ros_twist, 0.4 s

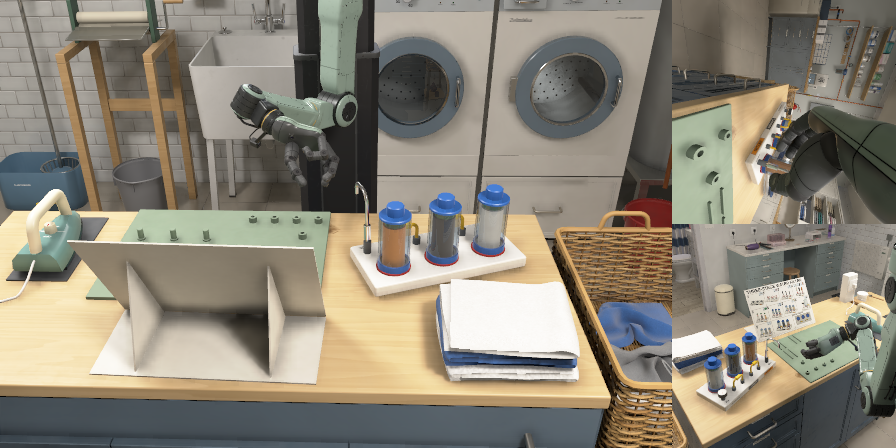R 480 -86 997, 84 15 -53, -19 98 -1, 36, tips 20 29 148, 31 84 150, 8 84 150, -13 48 80. Camera 1926 -94 1725, -86 3 -51, 5 100 -2

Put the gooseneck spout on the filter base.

finished: true
